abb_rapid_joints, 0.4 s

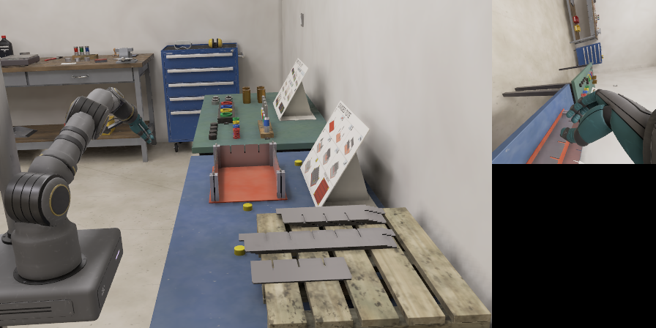R joints -71 58 33 46 -67 44 11, 187 663 985, 53 7 -85, -5 100 5, 18, tips 13 24 104, 20 54 105, 5 55 105. Torso joints 532. Base. Camera 455 -996 1444, 3 95 -32, 100 -4 -3
MoveAbsJ [-71.1,58.5,33.1,46.4,-67.5,44.2,11.4], vmax, fine, tool0;
g_MoveTo 18.1;
Set_thumb [12.6,23.7,104.3];
Set_index [19.6,54.2,105.1];
Set_middle [5.2,54.6,105.1];
Set_torso [531.7];
Set_base [0.0,0.0,0.0];

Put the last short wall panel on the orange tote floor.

MoveAbsJ [-71.0,58.2,33.1,46.9,-67.5,44.1,11.6], vmax, fine, tool0;
Set_thumb [12.6,23.4,104.0];
Set_base [-37.3,-21.5,0.0];
